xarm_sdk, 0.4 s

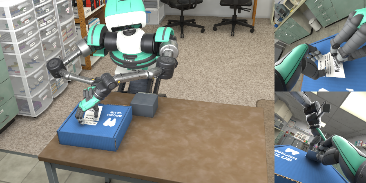R 627 -33 115, 84 25 -48, 50 -2 86, 0, tips 15 42 123, 24 52 125, 6 53 125, -10 43 56, -22 42 51. L 702 -31 90, 2 -3 -100, -42 91 -3, 40, tips 14 -20 124, 21 -74 125, 4 -74 125, -12 -75 121, -27 -77 109. Base. Camera 1818 584 926, -83 -27 -49, -29 96 -5
right.set_servo_cartesian([627.5, -32.8, 115.4, 119.3, -8.3, 102.0])
right.set_gripper_position(0)
right.move_thumb(15.2, 42.1, 123.3)
right.move_index(24.0, 52.0, 124.6)
right.move_middle(6.0, 53.4, 125.4)
right.move_ring(-10.0, 43.1, 55.7)
right.move_little(-22.0, 42.2, 50.7)
left.set_servo_cartesian([702.2, -31.3, 89.9, -178.2, 0.2, -154.9])
left.set_gripper_position(351)
left.move_thumb(14.4, -19.8, 124.3)
left.move_index(20.9, -74.4, 125.5)
left.move_middle(4.2, -74.5, 125.2)
left.move_ring(-12.5, -74.9, 121.3)
left.move_little(-27.3, -76.7, 109.4)
base.move(0.0, 0.0, 0.0)

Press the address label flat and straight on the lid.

right.set_servo_cartesian([627.9, -32.8, 115.3, 119.3, -8.3, 102.0])
right.move_thumb(17.3, 55.9, 117.5)
right.move_index(21.8, 44.1, 121.1)
right.move_middle(6.0, 47.9, 123.0)
right.move_ring(-10.2, 43.4, 55.6)
right.move_little(-21.7, 42.2, 50.6)
left.set_servo_cartesian([701.2, -31.8, 86.2, -178.1, 0.1, -155.0])
left.set_gripper_position(360)
left.move_thumb(16.3, -18.5, 125.0)
left.move_index(20.9, -74.0, 124.7)
left.move_middle(4.3, -74.5, 125.1)
left.move_ring(-12.6, -75.3, 121.3)
left.move_little(-27.3, -76.5, 109.4)
